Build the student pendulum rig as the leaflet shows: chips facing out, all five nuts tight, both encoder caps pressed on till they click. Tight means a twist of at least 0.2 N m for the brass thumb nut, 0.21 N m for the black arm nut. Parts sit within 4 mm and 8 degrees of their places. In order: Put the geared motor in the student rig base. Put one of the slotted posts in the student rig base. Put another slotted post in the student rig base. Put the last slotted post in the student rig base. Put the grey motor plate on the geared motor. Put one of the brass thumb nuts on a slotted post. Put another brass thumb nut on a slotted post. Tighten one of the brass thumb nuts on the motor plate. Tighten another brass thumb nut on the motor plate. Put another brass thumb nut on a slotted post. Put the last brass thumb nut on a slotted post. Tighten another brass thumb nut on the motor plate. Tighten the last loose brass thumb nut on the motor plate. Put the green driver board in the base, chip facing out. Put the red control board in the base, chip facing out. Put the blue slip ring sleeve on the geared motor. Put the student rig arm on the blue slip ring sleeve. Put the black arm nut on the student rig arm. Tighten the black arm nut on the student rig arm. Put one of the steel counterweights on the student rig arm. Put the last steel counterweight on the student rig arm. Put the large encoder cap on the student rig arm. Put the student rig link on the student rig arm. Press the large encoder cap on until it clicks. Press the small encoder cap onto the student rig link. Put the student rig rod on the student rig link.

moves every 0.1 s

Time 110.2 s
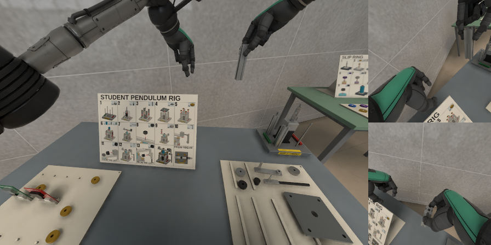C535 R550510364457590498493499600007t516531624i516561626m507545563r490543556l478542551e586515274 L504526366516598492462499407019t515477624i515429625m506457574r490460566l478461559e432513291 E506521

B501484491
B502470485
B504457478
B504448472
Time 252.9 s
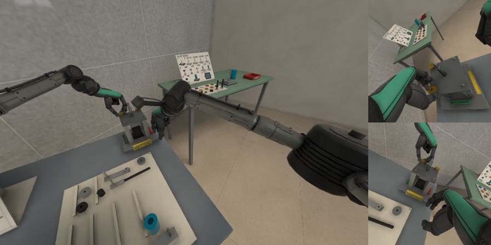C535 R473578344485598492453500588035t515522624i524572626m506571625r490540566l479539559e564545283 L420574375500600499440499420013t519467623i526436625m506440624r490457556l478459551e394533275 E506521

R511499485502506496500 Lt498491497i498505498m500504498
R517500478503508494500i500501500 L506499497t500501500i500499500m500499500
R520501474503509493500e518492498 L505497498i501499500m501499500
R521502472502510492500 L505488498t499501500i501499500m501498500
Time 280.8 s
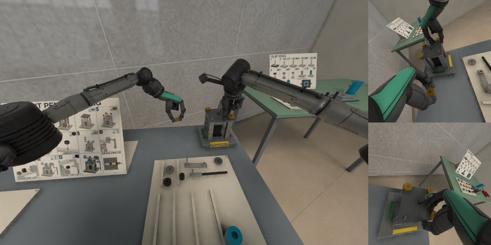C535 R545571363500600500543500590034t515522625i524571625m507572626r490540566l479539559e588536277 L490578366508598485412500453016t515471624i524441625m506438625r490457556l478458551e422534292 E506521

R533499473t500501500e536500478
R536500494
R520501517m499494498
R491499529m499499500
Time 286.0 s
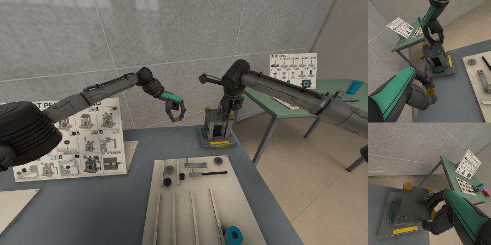C535 R544571363500600500543500590034t515522625i524571625m507572625r490540566l479539559e588536276 L490578365508598485412500453016t515471625i523441625m506438625r490457556l478458551e421534292 E506521

R533499474t500501500
R536501495
R520501517m499493499e496497503
R492499528m500499500e475494516
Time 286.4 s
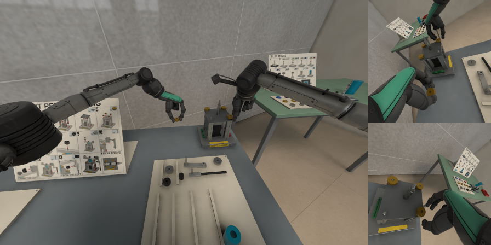C535 R555571365500600500544500590033t515523625i524571626m506570625r490540566l479539559e594537273 L490577366508599485412500453016t515471625i523441625m506438625r490457556l478458551e421534292 E506521

R471499524e467495519
R467500503m500501500
R477500482t508507500
R508500471t503503500
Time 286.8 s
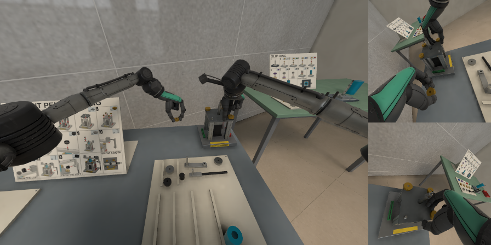C535 R544571363500600500543500590034t515522625i524571625m507572625r490540566l479539559e588536276 L490578365508598485412500453016t515471625i523441625m506438625r490457556l478458551e421534292 E506521

R533498474t501501500
R536500495t499500500m498494499
R520500515m499494499
R491499520m500499500e481495512
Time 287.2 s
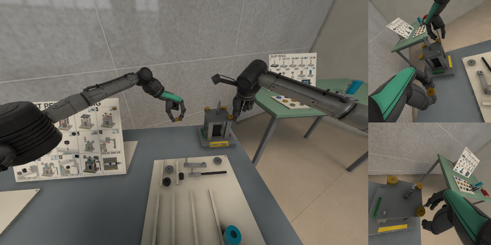C535 R555571364500600500544500590033t515523625i524571626m506571625r490540566l479539559e595537273 L490577366508599485412500453016t515471625i523441625m506438625r490457556l478458551e421534292 E506521

R471500512
R475500504
hold
hold
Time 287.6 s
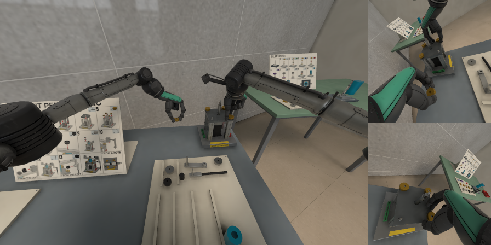C535 R547571366500600500544500590033t514522625i524571625m506571625r490540566l479539559e589536276 L490578366508599485412500453016t515471625i523441625m506438625r490457556l478458551e421534292 E506521

hold
R493499495
R489499488501500499500
R508499480
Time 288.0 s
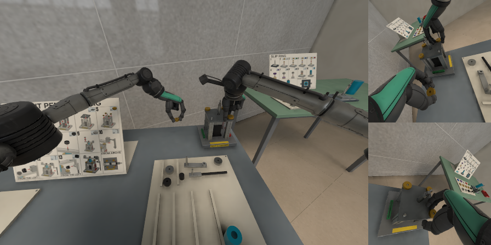C535 R545571362501600501543499590035t514522625i524571625m507575626r490540566l479539559e589536276 L490578365508598485412500453016t515471625i523441625m506438625r490457556l478458551e421534292 E506521

R532499478
R535500495m498492498
R521500515m499494499
R492499520m500499500e482495512
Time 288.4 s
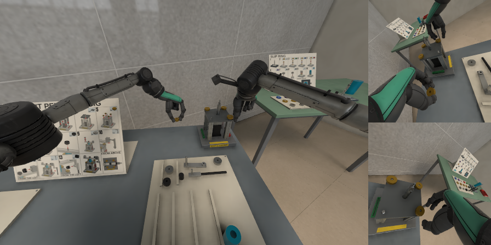C535 R555571364501600501544499590033t515523625i524571626m506570625r490540566l479539559e595538273 L490577366508599485412500453016t515471625i523441625m506438625r490457556l478458551e421534292 E506521

R472500512e478495513
R480500501
R500499494501499500500
R508500493500493501500 Lt499488497
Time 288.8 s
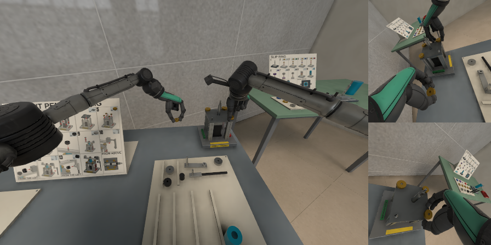C535 R550571364501600501542499591033t514522625i524571625m506571625r490540566l479539559e592537275 L490578366508598485412500453016t515471625i523441625m506438625r490457556l478458551e421534292 E506521

R504499497500487501500
R500499500500483500500
R498500500500482500500
R499500500500483500500
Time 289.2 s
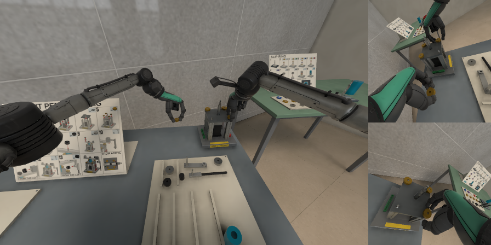C535 R550571364501600501519499598033t514522625i524571625m506571625r490540566l479539559e596538272 L490578366508598485412500453016t514471625i523441625m506438625r490457556l478458551e421534292 E506521

R500499499500483501500
R500499499500483501500
R500500499500483500500e507500495
R500499500500482500500
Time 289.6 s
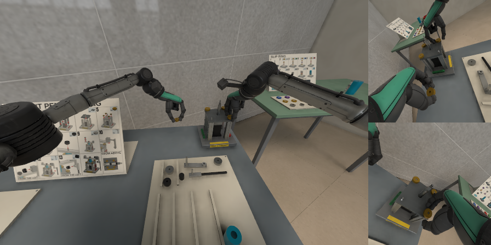C535 R550571363501600501494500600033t514522625i524571625m506571625r490540566l479539559e599539270 L490578366508599485412500453016t514471625i523441625m506438625r490457556l478458551e421534292 E506521

R500498500500482500500
R500500499500483501500
R500500499500484501500t501503500i500497500m500497500
R500499500500490501500t501506500i500495500m500495500
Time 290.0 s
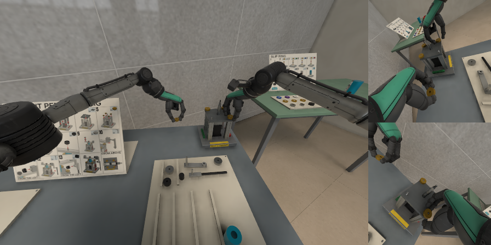C535 R550571363500600501470500595030t515524625i524569626m506569625r490540566l479539559e600540269 L490578366508599485412500453016t514471625i523441625m506438625r490457556l478458551e421534292 E506521

R500499500500496500500i500495500m500495500
Rt500506500i500494500m500495500
Rt500505500i500494500m500495500
Rt500505500i500494500m500499500
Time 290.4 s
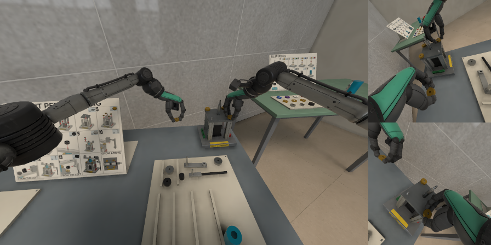C535 R550571364500600501469500595020t515529625i524563626m506565626r490540566l479539559e600540269 L490578366508599485412500453016t514471625i523441625m506438625r490457556l478458551e421534292 E506521

R500500499t500508498i499496499m500495498
Rt502523492i498490496m499488495r500500497l500500498
Rt503529488i497487495m499485493
R500500500500502500500i497487495r500500497l501500497
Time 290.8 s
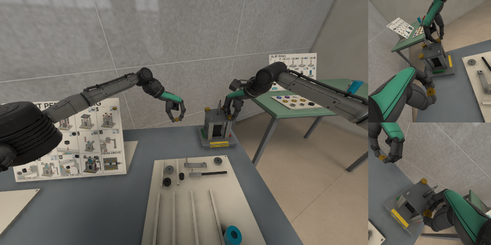C535 R550571363500600500469500595016t515532624i524562625m505564625r490540564l479540557e600540269 L490578366508599485412500453016t514471625i523441625m506438625r490457556l478458551e421534292 E506521

R501499500500507500500t504530487i497484494m500483492r500500497
R501499500500512500500t505533485i497482493m500481492r500500497l501501498
R502499500500515500500t504532486i497483494r500500497l500500498
R502499500500515500500t504528489i497485495m500484494r500500497l500500498
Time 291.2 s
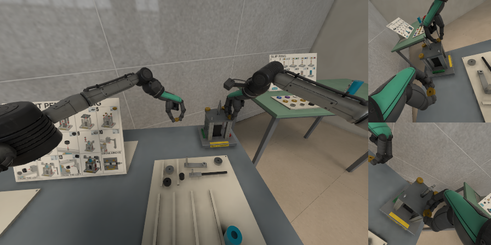C535 R550571363500600500486499599016t515532624i524562625m506564626r490540560l479540554e600540269 L490578366508599485412500453016t514471625i523441625m506438625r490457556l478458551e421534292 E506521

R502500500500516500500t504530487m499483492l500500498
R502500500500518499500t505533484i497482493m499481491r500501497l500501498e496494503
R502500500500519499500t506537482i496481492m499480490l500501498
R502500500500518499500t506538481i496480492m499479490
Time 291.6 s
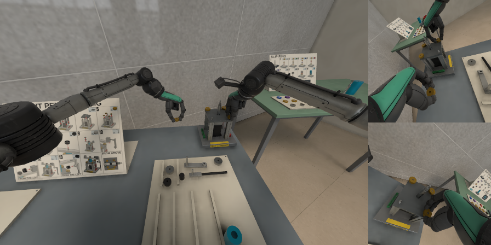C535 R550571364500600501511499599015t515532624i525561625m507564625r490541557l478541552e598538271 L490578366508599485412500453016t514471625i523441625m506438625r490457556l478458551e421534292 E506521

R502499500500511500500r500501499l500501499
hold
R503499500500501500500
Rt507538480r499502499
R502499500500501499500
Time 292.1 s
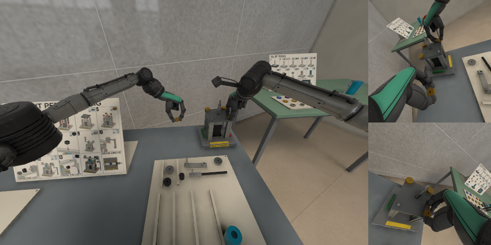C535 R550571363500600501517499599014t515532624i527560625m505563625r490542556l478542551e597538271 L490578366508599485412500453016t514471625i523441625m506438625r490457556l478458551e421534292 E506521

R502499500500505499500
R502499500500509500500 Lt501487497m499509496
R501499501500511500500i494480491
R501499501500511500500
